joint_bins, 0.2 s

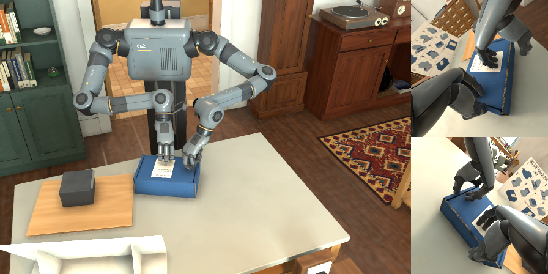R joints 46 25 -67 115 23 -97 74, 460 59 897, -13 -8 -99, 98 15 -14, 56, tips 17 11 124, 27 84 125, 6 83 125, -16 83 121. L joints 33 64 -45 119 65 -62 4, 521 167 893, -8 13 -99, -63 76 15, 20, tips 17 -28 124, 25 -63 125, 6 -66 125, -13 -40 67. Torso joints 664. Base. Camera 1665 204 1829, -81 0 -58, 0 100 1

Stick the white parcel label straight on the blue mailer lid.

122 137 129 139 126 128 127 146 128 128 128 128 127 128 128 128 128 128 128 128 128 128 128 128 128 128 128 60 128 128 128 128 127 128 128 128 128 128 128 128 128 128 128 128
